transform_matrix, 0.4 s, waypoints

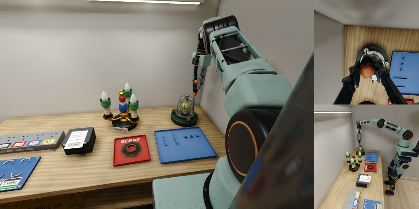R 707 -178 232, 2 0 -100, -94 -35 -2, 31. Base. Camera -87 187 580, 85 -13 -51, -14 -99 2
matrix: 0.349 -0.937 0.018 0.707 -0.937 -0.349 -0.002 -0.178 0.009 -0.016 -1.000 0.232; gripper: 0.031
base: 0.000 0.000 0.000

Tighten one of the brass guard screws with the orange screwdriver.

matrix: -0.572 -0.820 0.015 0.706 -0.820 0.572 0.000 -0.176 -0.008 -0.012 -1.000 0.227; gripper: 0.000
